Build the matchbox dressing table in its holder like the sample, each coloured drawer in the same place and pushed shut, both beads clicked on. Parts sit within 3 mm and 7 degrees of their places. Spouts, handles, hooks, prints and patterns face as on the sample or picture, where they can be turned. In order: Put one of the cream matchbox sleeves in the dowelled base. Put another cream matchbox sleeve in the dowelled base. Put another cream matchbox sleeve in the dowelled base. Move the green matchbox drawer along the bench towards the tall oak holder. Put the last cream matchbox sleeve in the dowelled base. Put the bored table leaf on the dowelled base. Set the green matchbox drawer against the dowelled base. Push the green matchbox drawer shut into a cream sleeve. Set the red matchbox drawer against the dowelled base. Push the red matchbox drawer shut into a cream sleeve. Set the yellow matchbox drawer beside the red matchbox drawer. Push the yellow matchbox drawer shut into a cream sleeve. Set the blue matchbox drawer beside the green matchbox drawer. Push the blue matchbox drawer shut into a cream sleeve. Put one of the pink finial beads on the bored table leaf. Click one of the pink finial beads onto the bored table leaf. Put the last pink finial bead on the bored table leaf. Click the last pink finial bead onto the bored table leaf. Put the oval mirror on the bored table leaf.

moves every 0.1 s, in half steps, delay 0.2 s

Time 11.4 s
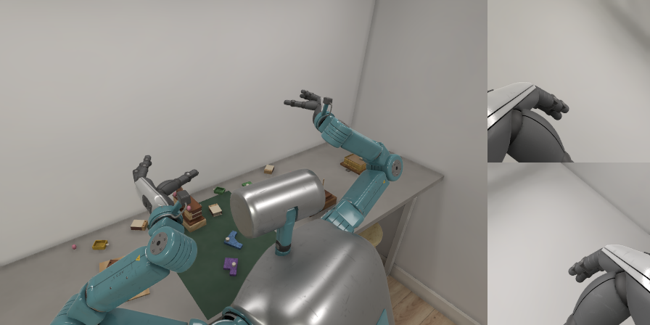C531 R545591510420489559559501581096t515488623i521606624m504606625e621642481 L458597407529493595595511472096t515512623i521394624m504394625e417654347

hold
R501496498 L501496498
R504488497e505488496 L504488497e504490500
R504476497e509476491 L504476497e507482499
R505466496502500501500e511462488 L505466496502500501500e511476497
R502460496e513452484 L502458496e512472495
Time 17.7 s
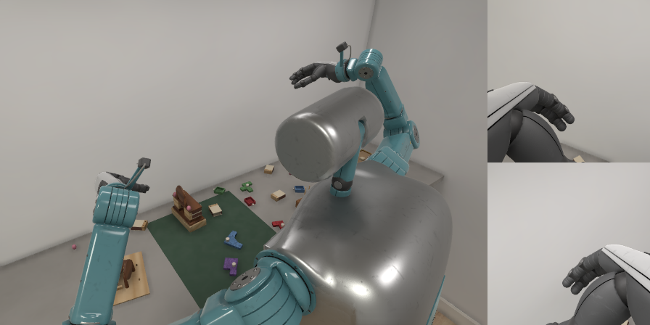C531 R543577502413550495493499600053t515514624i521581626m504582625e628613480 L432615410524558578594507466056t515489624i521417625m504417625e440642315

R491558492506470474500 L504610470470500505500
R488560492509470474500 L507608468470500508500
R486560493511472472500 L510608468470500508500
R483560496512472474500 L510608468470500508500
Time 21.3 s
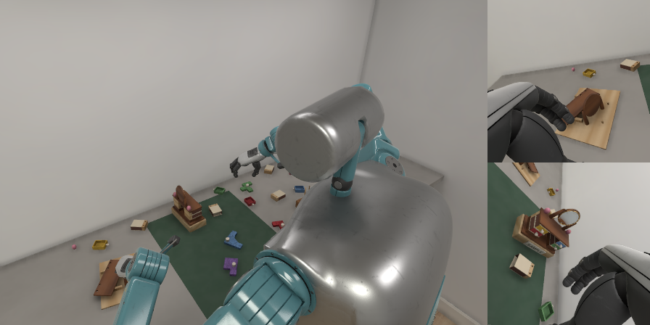C531 R503669511489594534401491491054t515513624i521582626m504582625e593588490 L435674393513593535594500465056t515489624i521417625m504417625e451650296

Re524542506
Re520542504 Le500502500
Re513536502
hold
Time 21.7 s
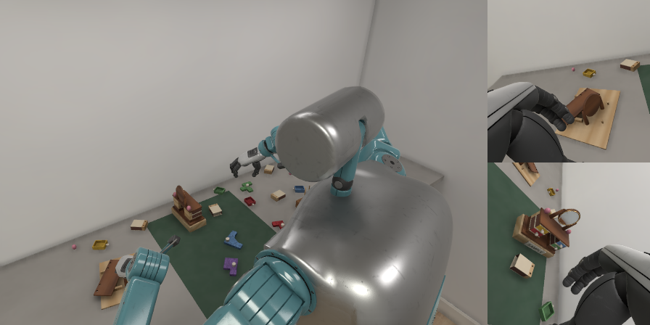C531 R503669511489594533401491491054t515513624i521582626m504582625e598599491 L435674393513593535594500465056t515489624i521417625m504417625e451650296

hold
hold
hold
hold
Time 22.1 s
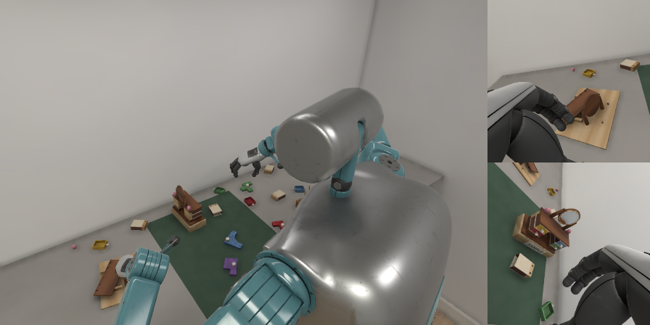C531 R503669511489594534401491491054t515513624i521582626m504582625e599601492 L435674393513593535594500465056t515489624i521417625m504417625e450650296

B501497497
B503488485
B505473467
B507459451
B509452443
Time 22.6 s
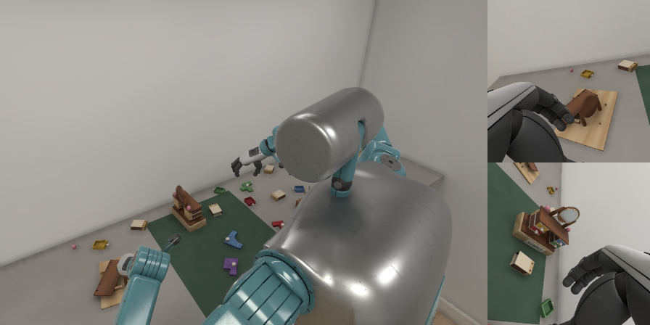C531 R506669513490593534401492493054t515513624i521582626m504582625e602601493 L436674396514593535593500463056t515489624i521417625m504417625e450650300

B509453444
B508460452
B505473467
B502489486
